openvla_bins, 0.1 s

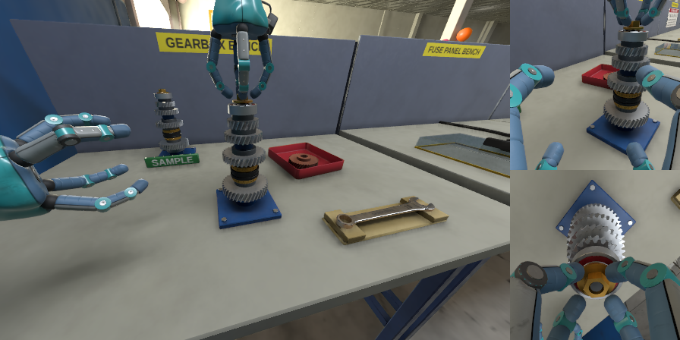R -23 -134 290, 0 89 46, 16 45 -88, 29, tips 0 -21 123, 21 0 122, 0 21 122, -21 0 122. L -188 -22 234, 62 -35 70, 57 -42 -71, 90, tips 0 52 123, 51 0 123, 0 -51 124, -51 0 123. Base. Camera 259, 0 -89 -46

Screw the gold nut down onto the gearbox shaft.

128 128 128 128 87 108 62 128 128 128 128 128 128 128 128 128 128 128 128 128 128 128 128 128 128 182 128 128 128 128 128 128 128 128 128 128 128 128 128 128 128
